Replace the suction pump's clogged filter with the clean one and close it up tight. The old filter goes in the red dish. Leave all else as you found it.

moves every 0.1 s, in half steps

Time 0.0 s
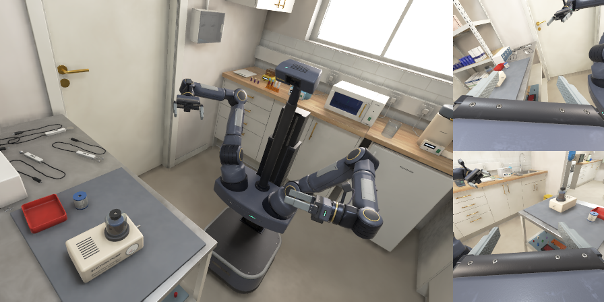C533 R477629501520522405402496479110e536629587 L573628394411512544545543578110e653614441

hold
R500496500 L500496500
R500488500e500488500 L500488500e500488500
R502476501e500476500 L502476501e500474500
R502464501e502464501 L501464503e500464500
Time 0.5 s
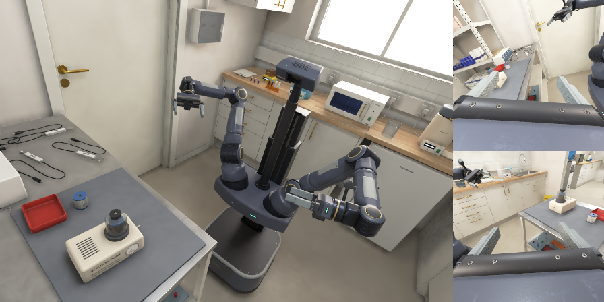C533 R477625501520522405402496479110e536627587 L573625394411512544545543578110e653612441

R501454503e500458500 L501454503e500458500
R499446502e499454497 L500446500e499456502
R500450500e499456497 L500450500e498458499
R500456500e500458500 L500456500e500458500
R502458501e500458500 L502458501e500458500
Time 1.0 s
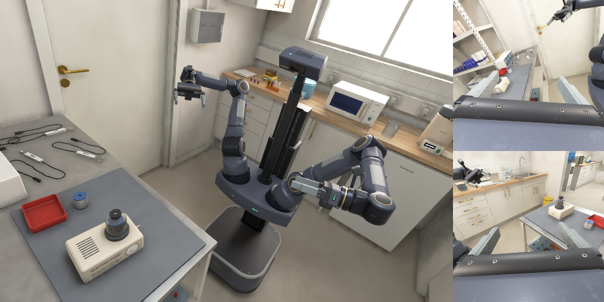C533 R477612501520522405402496479110e536615587 L573611394411512544545543578110e653600441

R502456501e500458500 L502458501e500458500
R502460501e500460500 L502460501e500458500
R499460502e500460500 L500460500e500458500
R499458502e500458500 L500458500e500458500
R500456500e500458500 L500456500e500458500
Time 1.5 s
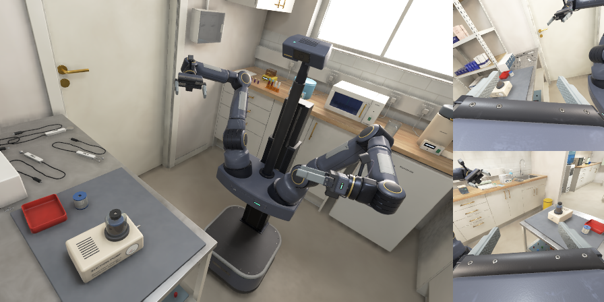C533 R477600501520522405402496479110e536604587 L573600394411512544545543578110e653589441

R502458501e500458500 L502458501e500458500
R502458501e500460500 L501458503e502460501
R502460501e500460500 L501460503e502458501
R500458500e500458500 L500458500e500458500
R499458502e500458500 L500458500e498458499
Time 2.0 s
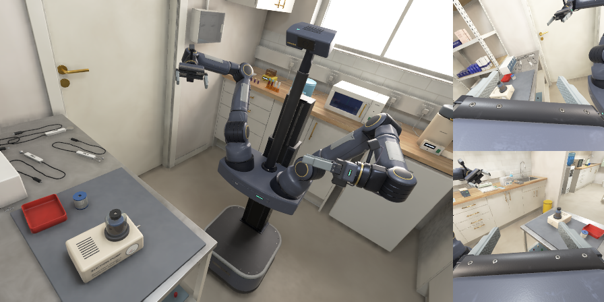C533 R477589501520522405402496479110e536593587 L573589394411512544545543578110e653577441

R500460500e500460500 L500460500e500460500
R502468501e501462503 L502468501e502460501
R502478501e501468503 L502478501e503466499
hold
hold
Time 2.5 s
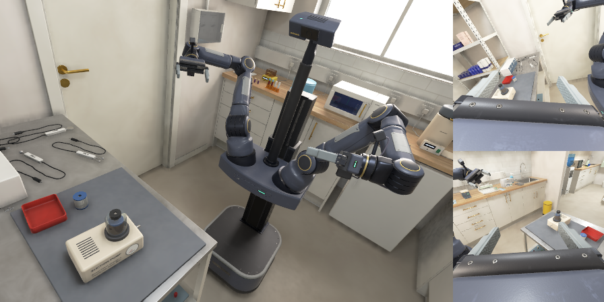C533 R477584501520522405402496479110e536584587 L573583394411512544545543578110e653569441

hold
hold
hold
hold
B505497496
B515490488
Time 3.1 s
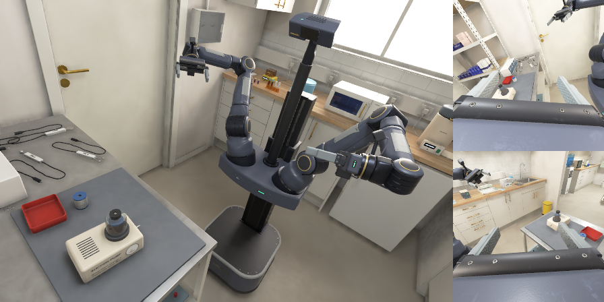C533 R477583502519522404402496480110e536584587 L571583394411512545545544578110e652569441

B527482478
B537475470
B545470464
B549467460
L497498501 B550466459
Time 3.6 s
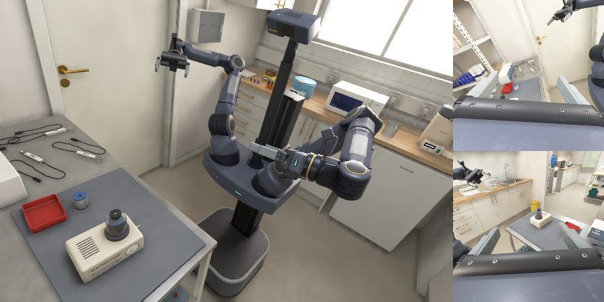C533 R451583506507522403400496492110e522584584 L531583387418512556555543572110e621569425

R501498503 B550466459
B545469463
B539474467
B531480475
B520487484
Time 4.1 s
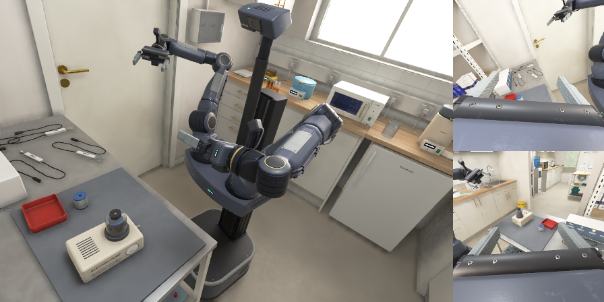C533 R427584513496522403400497503110e507584582 L494583386425513565563543565110e584569412

hold
hold
hold
hold
hold
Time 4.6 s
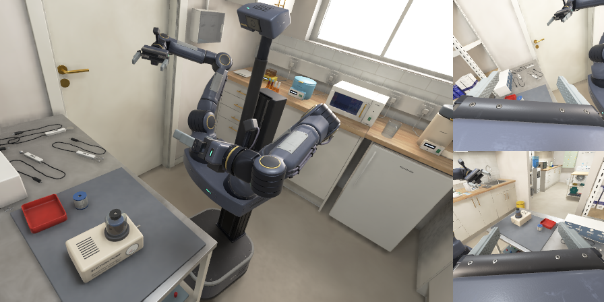C533 R426583514495522403400496505110e505584582 L491583387425512565563543564110e580569411

hold
hold
hold
L492508498482496509460
L483516495462494520460
L476522490444494526460
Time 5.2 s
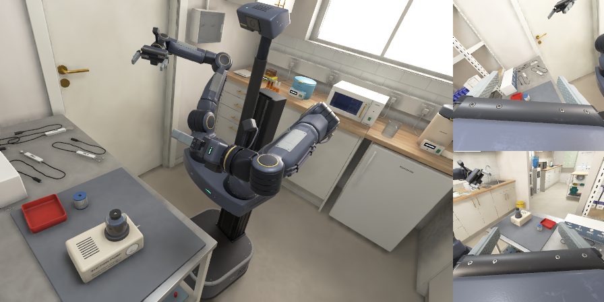C533 R426583514495522403400496505110e505584582 L489585386423516562558556559106e580568412

L472526489432496531460
L470528488424498529464
L468528488420500527500
L470528488421504523500
L473528487421508519500
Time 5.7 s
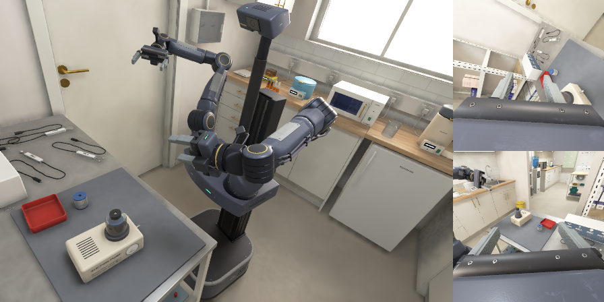C533 R426583514495522403400496505110e505584582 L481592383417530547540591512056e579566416

L473528487420512515500
L473530487419516512500
L472528489420520508500
L474528488421524505500
L474528488422528503500
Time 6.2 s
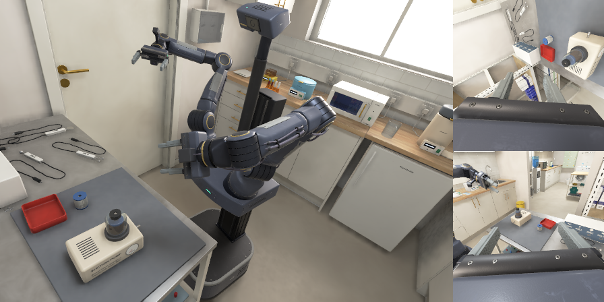C533 R426583514495522403400496505110e505584582 L473600379418550528522573435056e578566416

L474530488423532499500
L474530488424534495500e496514467
L474528488429538492500e491516462
L476528488430542490500e483516461
L476528490433544487500
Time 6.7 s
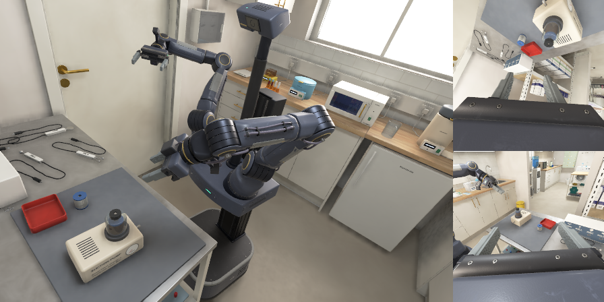C533 R426583514495522403400496505110e505584582 L466609376428568514493513401056e576570407

L476528488436548484500
L478528489439552481500
L478528489443556480500
L478528489446558479500
L478528489451560476500
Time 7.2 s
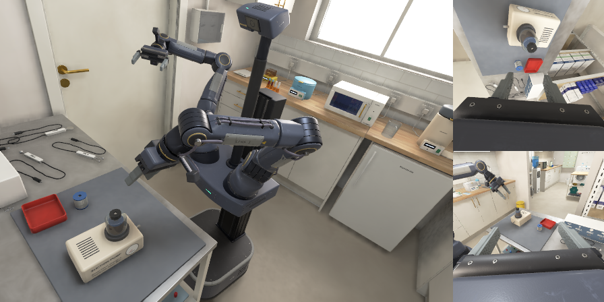C533 R426583514495522403400496505110e505584582 L459616373445583503445467424056e565575396

L478528491453564475500
L480526491460564475500
L479526493465568472500
L479526493469570471500
L480526491473572473500
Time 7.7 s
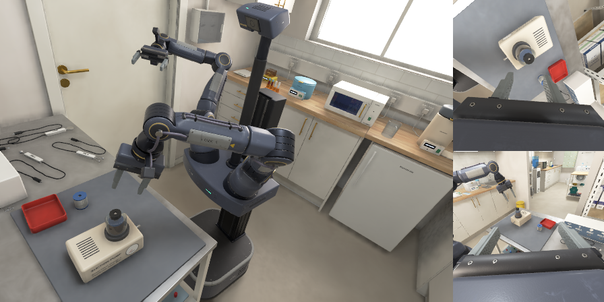C533 R426583514495522403400496505110e505584582 L453623371466594498408466479056e547582388

L480526491479574473500
L479526493484576472500
L478524495488578473500
L481522494491576474500
L485520495496564478500
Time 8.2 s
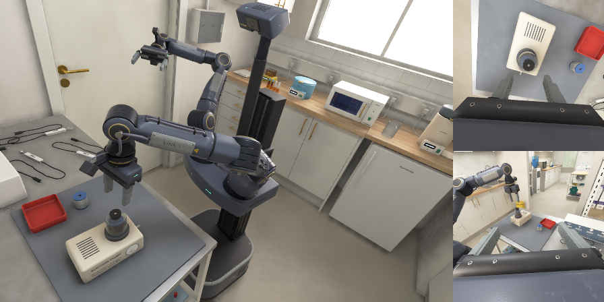C533 R426583514495522403400496505110e505584582 L446631369492600499416494554056e525592387

L489516496500550481500
L494508498501528490500
hold
hold
hold
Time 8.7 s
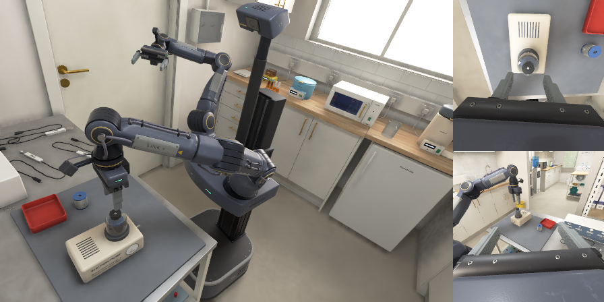C533 R426583514495522403400496505110e505584582 L444633368501600500432500573056e517596390

L502498501
hold
L504496501
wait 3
L504520499500508500490
L504542499500516500500e516516476
